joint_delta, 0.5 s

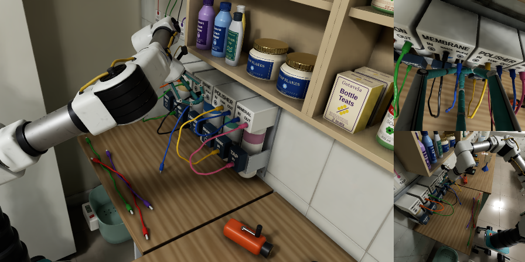R joints 129 31 -108 87 -96 74 -16, 724 -102 270, 63 -8 -77, -26 -96 -11, 8, tips 0 -14 198, 8 6 197, 1 7 195. Torso joints 287. Base. Camera 126 -899 780, 51 67 -54, 82 -57 8

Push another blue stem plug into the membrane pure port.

R494479499471498508513512t500523491i475484487m516483490 B500500500
